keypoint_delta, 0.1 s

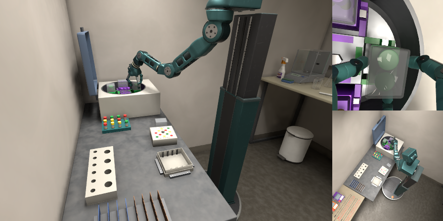R -215 410 1341, 5 96 27, 100 -3 -7, 66, tips 0 -42 152, 36 21 152, -35 20 152. Base. Camera 610, 1 42 91, 100 -3 0

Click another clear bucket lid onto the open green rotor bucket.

R499501500497500501506500500t500499500i501501500m499501500 B500500500
